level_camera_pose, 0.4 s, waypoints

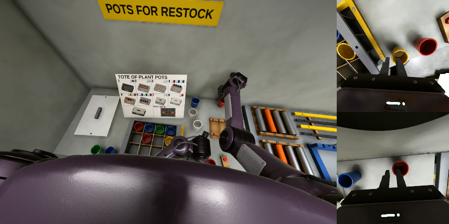R 367 654 497, 3 98 21, 99 0 -13, 18. L 118 654 108, -1 100 0, 79 1 -61, 19. Base. Camera 752, 0 86 50, 100 0 0
R592663374503598521599500487018 L530664277499600500579501439019 B500500500

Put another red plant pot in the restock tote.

L529670277500600500579500439019
